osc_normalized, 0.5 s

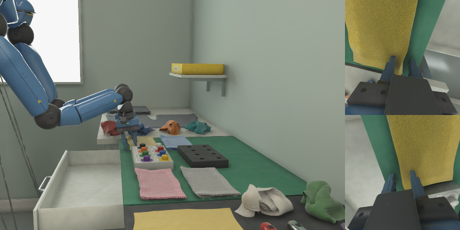R 553 -23 816, 11 0 -99, 99 0 11, 36. L 554 156 817, 11 0 -99, -99 0 -11, 34. Base. Camera 464 -1482 1181, 18 97 -15, 98 -18 1

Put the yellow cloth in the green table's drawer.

[0.000, 0.000, 0.000, 0.010, 0.003, -0.001, 0.34, 0.000, 0.000, 0.000, 0.000, 0.001, 0.000, 0.34, 0.000, 0.000, 0.000]
